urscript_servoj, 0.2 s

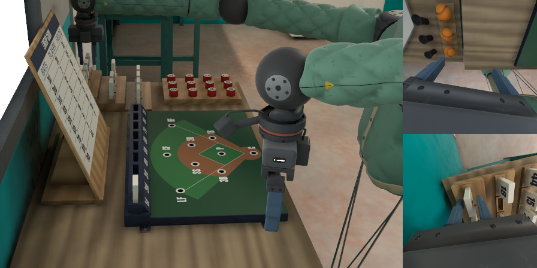R joints 89 31 -85 50 -94 93 -85, 1045 -366 917, 0 0 -100, -97 -24 0, 31. L joints 34 125 -34 130 116 -76 17, 420 592 1062, 0 0 -100, 0 -100 0, 110. Torso joints 566. Base. Camera 457 1313 1538, 10 -89 -45, -99 -13 4
servoj([1.5505, 0.5437, -1.4780, 0.8675, -1.6378, 1.6175, -1.4878]) # right
rq_move(183) # right
servoj([0.5941, 2.1797, -0.5889, 2.2613, 2.0182, -1.3291, 0.2905]) # left
rq_move(0) # left
set_torso([0.566])
set_base([0.000, 0.000, 0.0000])

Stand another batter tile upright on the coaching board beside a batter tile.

servoj([1.5505, 0.5411, -1.4788, 0.8619, -1.6382, 1.6180, -1.4908]) # right
rq_move(254) # right
servoj([0.5932, 2.1792, -0.5881, 2.2611, 2.0180, -1.3293, 0.2910]) # left
set_base([0.000, 0.000, 0.0001])
